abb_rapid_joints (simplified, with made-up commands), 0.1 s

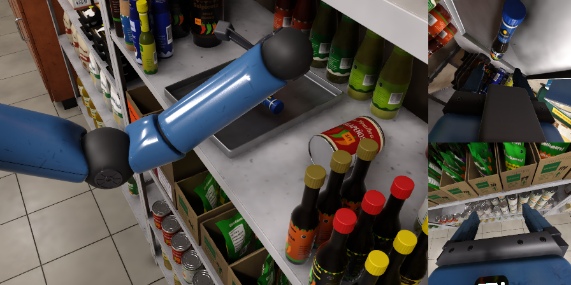R joints 10 -40 131 16 -44 163, 361 -223 1017, 75 6 -65, 3 -100 -6, 94. L joints -15 52 72 -57 -113 -82, 688 233 1301, 15 76 -63, -89 -18 -42, 64. Torso joints 830. Camera 308 -354 1775, 34 64 -69, 88 -48 -1
T_ROB_R: MoveAbsJ [10.1,-39.9,131.4,15.8,-44.3,163.3], v10, fine, tool0;
T_ROB_R: g_MoveTo 94.0;
T_ROB_L: MoveAbsJ [-14.8,51.9,71.6,-56.9,-113.0,-82.2], v10, fine, tool0;
T_ROB_L: g_MoveTo 64.0;
Set_torso [830.1];

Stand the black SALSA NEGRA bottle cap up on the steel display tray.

T_ROB_R: MoveAbsJ [10.1,-40.0,131.5,15.8,-44.2,163.3], v10, fine, tool0;
T_ROB_L: MoveAbsJ [-14.9,57.5,59.3,-55.3,-112.8,-86.9], v500, fine, tool0;
